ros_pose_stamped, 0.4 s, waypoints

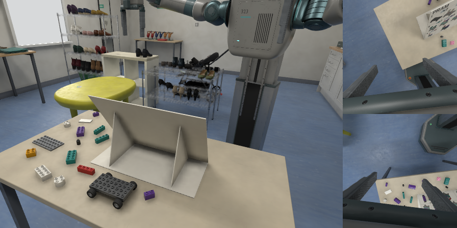R 402 -549 1180, 0 0 -100, 0 100 0, 128. L 551 283 1216, 0 0 -100, 0 -100 0, 128. Base. Camera 1178 345 1249, -71 -56 -42, -63 78 3
right_pose: {position: {x: 0.4015, y: -0.5485, z: 1.1803}, orientation: {x: 0.000, y: -1.000, z: -0.001, w: 0.001}}
right_gripper: {position: 0.1280}
left_pose: {position: {x: 0.5509, y: 0.2832, z: 1.2160}, orientation: {x: -1.000, y: 0.000, z: 0.001, w: 0.001}}
left_gripper: {position: 0.1280}
base: {forward: 0.0000, left: 0.0000, turn_left: 0.000}

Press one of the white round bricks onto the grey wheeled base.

right_pose: {position: {x: 0.4017, y: -0.5479, z: 1.1804}, orientation: {x: 0.000, y: -1.000, z: 0.000, w: 0.001}}
left_pose: {position: {x: 0.5510, y: 0.2838, z: 1.2158}, orientation: {x: -1.000, y: 0.000, z: 0.000, w: 0.000}}
base: {forward: 0.0817, left: -0.0923, turn_left: 0.101}
